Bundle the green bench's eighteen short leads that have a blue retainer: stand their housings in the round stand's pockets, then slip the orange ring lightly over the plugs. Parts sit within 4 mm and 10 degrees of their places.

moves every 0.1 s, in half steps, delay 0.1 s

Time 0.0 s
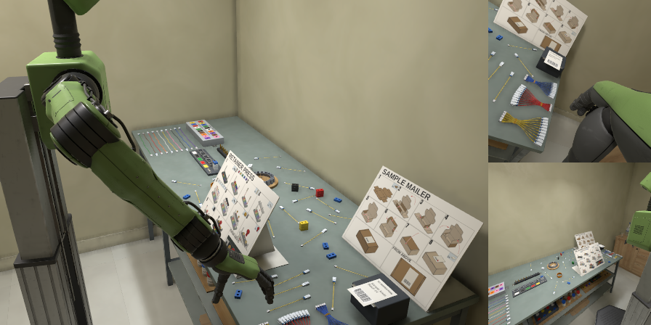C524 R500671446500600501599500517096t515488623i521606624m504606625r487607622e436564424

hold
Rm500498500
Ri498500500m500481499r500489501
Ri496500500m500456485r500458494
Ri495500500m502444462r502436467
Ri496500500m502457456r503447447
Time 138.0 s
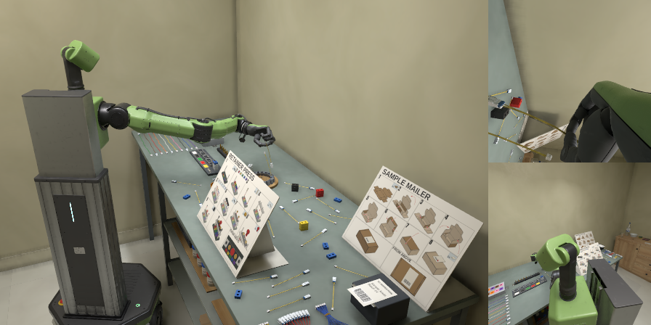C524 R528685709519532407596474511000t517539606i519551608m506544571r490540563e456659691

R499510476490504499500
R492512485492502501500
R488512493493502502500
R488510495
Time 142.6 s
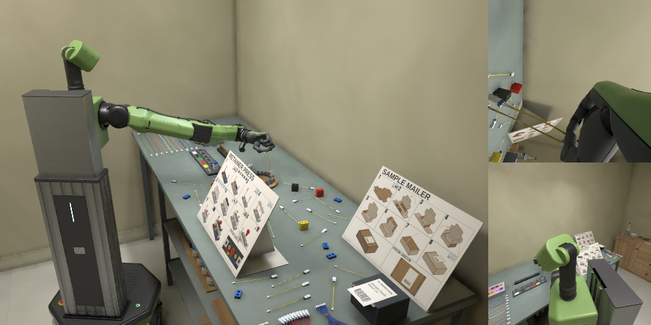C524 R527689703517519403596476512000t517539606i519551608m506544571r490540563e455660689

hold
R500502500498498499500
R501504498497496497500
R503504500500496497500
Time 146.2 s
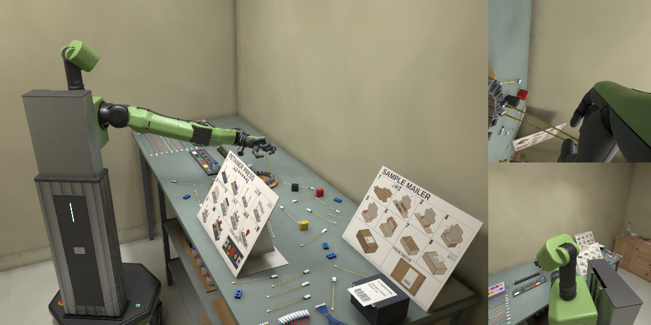C524 R526695703522522405596475516010t517529607i518565608m506544574r490540566e455662688

R494498526504492501500
R493498530506490502500
R492496532506490502500
R489490538504488501500
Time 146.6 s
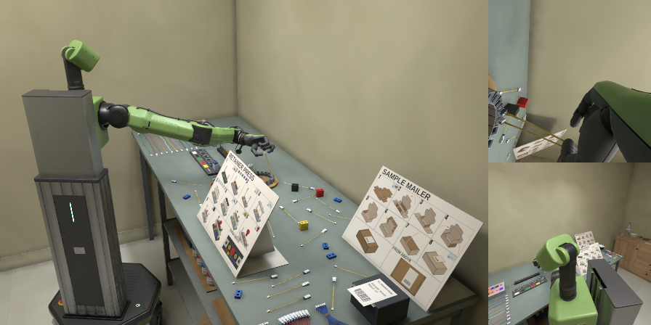C524 R526694709527525407595476521010t517529607i518565608m506544574r490540566e455662688

R488480545504486501500
R489462554505484497500
R490450562509480492500
R491456576516470487500
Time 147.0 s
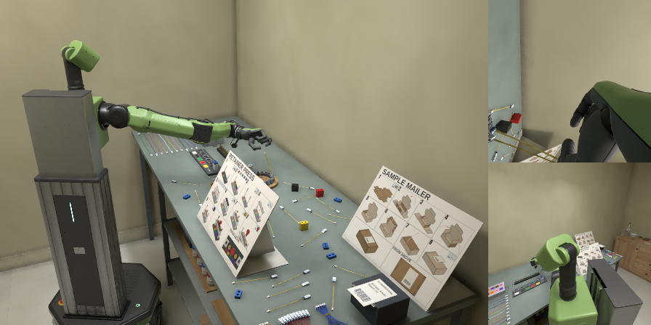C524 R524690717535528411592475529010t517529607i518565608m506544574r490540566e455660689

R489472588524460486500
R483486595527456489500
R475492599528454492500
R465496601529452496500
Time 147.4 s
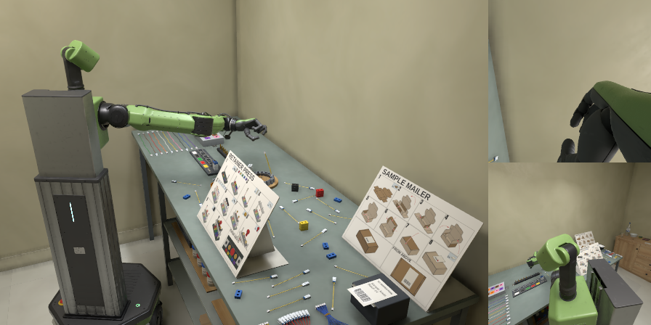C524 R522684739563537432577459549010t517529607i518565608m506544574r490540566e457653690

R455500601530452502500
R442506598529454506500
R431512596528454510500
R420516590527454515500
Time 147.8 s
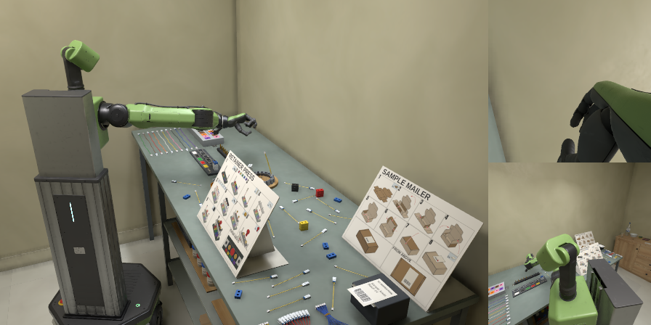C524 R514684759579548462560449561010t517529607i518565608m506544574r490540566e457646692

R414520582523456519500
R406524572520458522500
R401528566518460525500
R397530555515462528500
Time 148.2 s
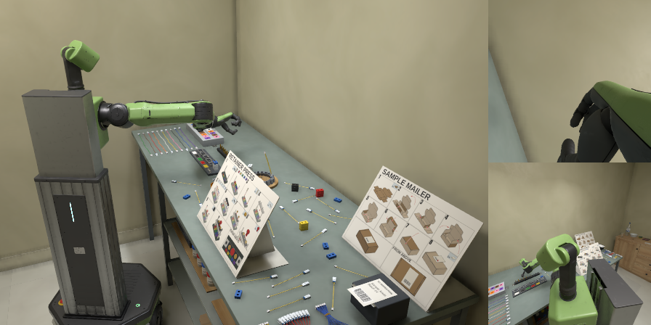C524 R493689779577564501545444570010t517529607i518565607m506544574r490540566e457640695

R392532545514464530500
R388532534512468533500
R386534527507468535500
R385534516505470535500
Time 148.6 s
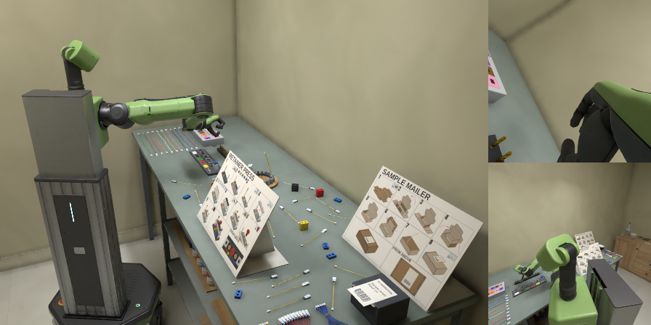C524 R468697789557578525539447575010t517529607i518565607m506544574r490540566e457634699

R386534509502472535500
R386534499499476538500
R390530492498478537500
R408524488497482531500
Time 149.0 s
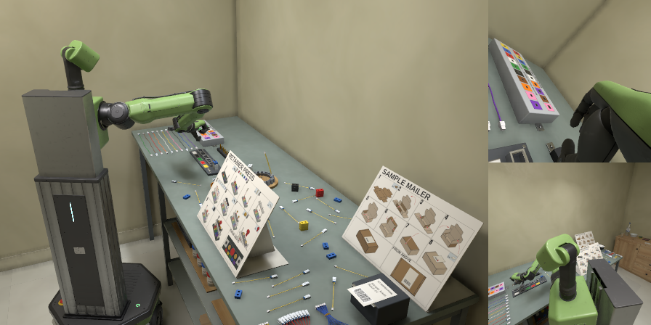C524 R443704791529589535537456582010t517529607i518565608m506544574r490540566e456630703

R431518486495486525500
R461512491496492515500
hold
R499500502
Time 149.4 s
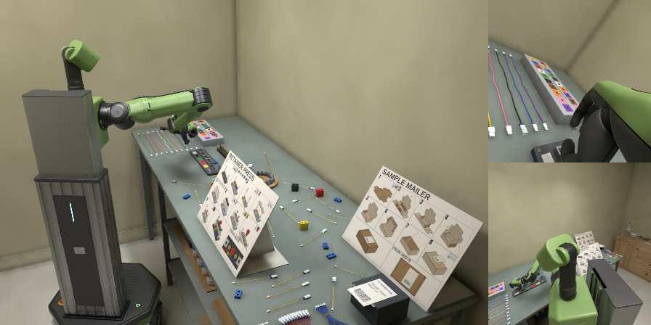C524 R430707788513593535536463586010t517529607i518565607m506544574r490540566e455628705

R502500501500500500500
hold
hold
B497500497
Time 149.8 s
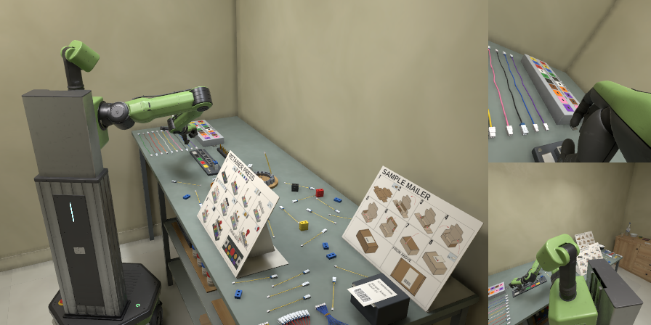C524 R430707788512593534536464586010t517529607i518565607m506544574r490540566e455628705

B487500489
B472501476
B458501463
B448502455
